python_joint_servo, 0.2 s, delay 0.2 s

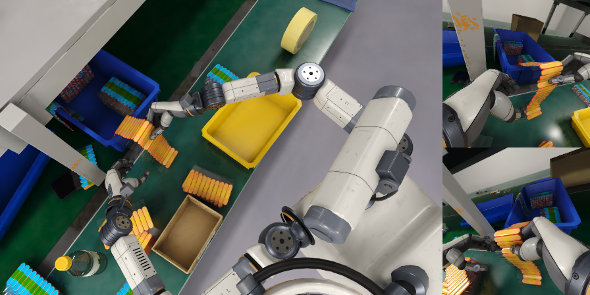R joints 91 -2 -90 65 -100 28 -101, 508 264 976, -20 79 -58, 97 24 0, 0, tips 14 40 124, 21 52 126, 5 54 125, -13 47 121, -27 49 109. L joints 91 96 -93 98 125 -37 19, 460 350 937, 23 -71 -67, -95 -31 0, 42, tips 15 -18 124, 21 -75 125, 4 -75 125, -12 -76 122, -27 -78 109. Torso joints 468. Camera 101 311 1796, 28 -21 -94, -61 -79 -1
right.servo_j([1.585, -0.033, -1.565, 1.142, -1.752, 0.496, -1.757])
right.gripper.move(0.000)
right.move_thumb(0.014, 0.040, 0.124)
right.move_index(0.021, 0.052, 0.126)
right.move_middle(0.005, 0.054, 0.125)
right.move_ring(-0.013, 0.047, 0.121)
right.move_little(-0.027, 0.049, 0.109)
left.servo_j([1.580, 1.672, -1.627, 1.711, 2.183, -0.653, 0.323])
left.gripper.move(0.042)
left.move_thumb(0.015, -0.018, 0.124)
left.move_index(0.021, -0.075, 0.125)
left.move_middle(0.004, -0.075, 0.125)
left.move_ring(-0.012, -0.076, 0.122)
left.move_little(-0.027, -0.078, 0.109)
torso.move(0.468)

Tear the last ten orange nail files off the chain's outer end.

right.move_thumb(0.019, 0.070, 0.110)
right.move_index(0.019, 0.032, 0.117)
right.move_middle(0.005, 0.046, 0.121)
right.move_little(-0.028, 0.049, 0.109)
left.servo_j([1.532, 1.663, -1.662, 1.773, 2.139, -0.523, 0.387])
